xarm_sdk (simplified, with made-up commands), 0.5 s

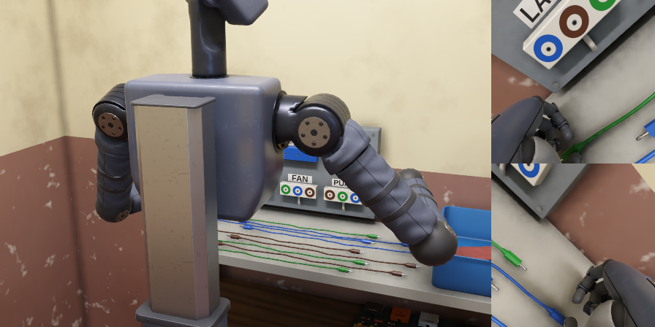R 523 -384 36, 3 -9 -100, 100 0 3, 8, tips 17 30 107, 18 63 108, 6 44 74, -10 40 66, -21 39 59. L 582 219 1, 4 9 -100, -100 5 -4, 8, tips 18 -31 106, 18 -64 108, 6 -43 75, -10 -40 66, -21 -39 60. Base. Camera -971 -456 673, 90 34 -28, 35 -94 -2
right.set_servo_cartesian([522.6, -383.7, 35.9, 178.2, 4.9, 89.9])
right.set_gripper_position(73)
right.move_thumb(17.3, 30.2, 106.5)
right.move_index(18.1, 63.4, 107.9)
right.move_middle(6.3, 43.5, 74.3)
right.move_ring(-10.1, 40.3, 65.7)
right.move_little(-21.1, 38.7, 59.2)
left.set_servo_cartesian([581.9, 218.6, 1.4, -177.9, 5.0, -92.5])
left.set_gripper_position(70)
left.move_thumb(17.6, -30.5, 106.2)
left.move_index(17.6, -63.7, 107.7)
left.move_middle(6.0, -43.2, 74.6)
left.move_ring(-9.8, -40.1, 66.3)
left.move_little(-21.4, -39.1, 59.7)
base.move(0.0, 0.0, 0.0)

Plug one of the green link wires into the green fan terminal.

right.set_servo_cartesian([522.9, -383.7, 36.1, 178.3, 4.9, 89.9])
right.set_gripper_position(76)
right.move_thumb(17.4, 30.6, 106.9)
right.move_index(18.0, 63.5, 108.0)
right.move_middle(6.2, 43.5, 74.5)
right.move_ring(-10.2, 40.6, 66.1)
right.move_little(-20.8, 38.7, 59.3)
left.set_servo_cartesian([580.8, 219.3, -7.7, -178.0, 5.2, -92.5])
left.set_gripper_position(77)
left.move_thumb(17.4, -29.9, 106.5)
left.move_index(17.0, -63.9, 107.9)
left.move_middle(6.0, -43.2, 74.7)
left.move_ring(-9.9, -40.2, 66.6)
left.move_little(-21.2, -39.1, 59.6)
